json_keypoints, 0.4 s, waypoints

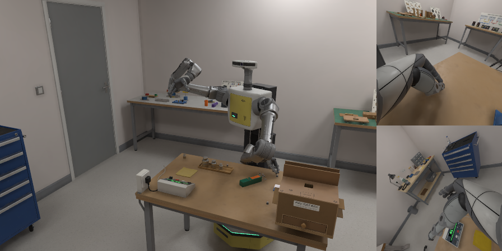R 627 -53 608, 51 73 -46, 72 -65 -23, 104, tips 9 -10 133, 25 112 135, 7 113 135, -11 113 131. L 96 347 35, 1 69 -73, 100 -1 0, 0, tips 18 -44 133, 18 -59 134, 7 -48 76, -11 -44 68. Base. Camera 1588 1406 962, -55 -77 -32, -81 58 -1
{"right": {"points": [565.4, -139.9, 663.1, 582.1, -12.2, 622.6, 671.3, -92.9, 593.9], "thumb": [8.8, -10.0, 133.1], "index": [24.9, 112.2, 134.9], "middle": [6.5, 112.7, 135.3], "ring": [-11.4, 113.1, 131.3]}, "left": {"points": [94.4, 264.4, 121.6, 105.5, 346.8, 34.5, 85.5, 347.1, 34.5], "thumb": [17.6, -44.2, 133.1], "index": [17.8, -59.4, 134.0], "middle": [6.6, -47.6, 76.1], "ring": [-11.1, -43.8, 67.5]}, "base": [0.0, 0.0, 0.000]}

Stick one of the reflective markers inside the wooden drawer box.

{"right": {"points": [565.2, -140.0, 663.0, 582.0, -12.3, 622.6, 671.3, -93.0, 593.9]}, "left": {"points": [94.3, 264.4, 136.9, 105.4, 347.1, 50.1, 85.4, 347.4, 50.1], "thumb": [17.6, -44.3, 135.1], "index": [17.9, -59.3, 135.9], "middle": [6.6, -46.7, 80.2], "ring": [-11.2, -43.1, 71.4]}, "base": [0.2, 0.0, 0.000]}
